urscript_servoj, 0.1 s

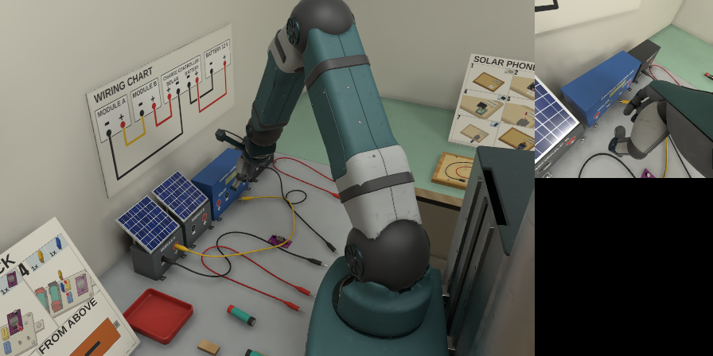R joints 55 37 110 3 45, 412 -440 113, 37 22 -90, -1 -97 -24, 13, tips 17 27 106, 17 67 108, 7 44 74. Torso joints 686. Base. Camera 110 553 811, 18 -82 -54, -98 -22 0
servoj([0.9576, 0.6386, 1.9247, 0.0585, 0.7939])
rq_move(220)
set_thumb([0.017, 0.027, 0.106])
set_index([0.017, 0.067, 0.108])
set_middle([0.007, 0.044, 0.074])
set_torso([0.686])
set_base([0.000, 0.000, 0.0000])

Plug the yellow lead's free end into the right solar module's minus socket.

servoj([1.0289, 0.7388, 1.7890, 0.0061, 0.6199])
rq_move(218)
set_thumb([0.017, 0.026, 0.107])
